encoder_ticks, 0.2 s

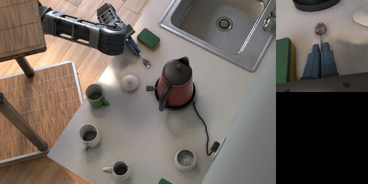R joints 43 104 -132 135 -134 114 160, 722 -161 18, 41 -81 -41, -89 -46 2, 7. Torso joints 306. Camera 562 -1035 1777, 6 36 -93, 97 -25 -3
2543,3227,549,3588,518,3341,3864,7,306

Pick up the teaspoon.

2545,3232,554,3592,522,3342,3863,0,306
